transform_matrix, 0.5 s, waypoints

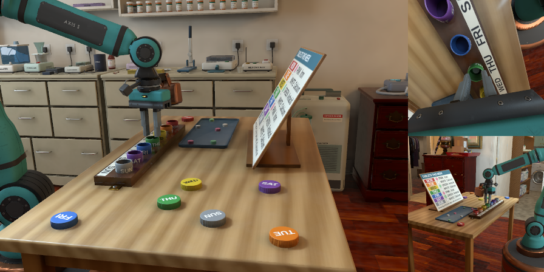R 441 -7 821, 0 0 -100, -87 50 0, 25. Camera 489 -1068 1091, 9 96 -26, 99 -10 -3
matrix: -0.500 -0.866 0.004 0.441 -0.866 0.500 0.000 -0.007 -0.002 -0.004 -1.000 0.821; gripper: 0.025

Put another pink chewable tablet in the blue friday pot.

matrix: -0.397 -0.918 0.003 0.515 -0.918 0.397 -0.001 0.029 -0.001 -0.003 -1.000 0.851; gripper: 0.030
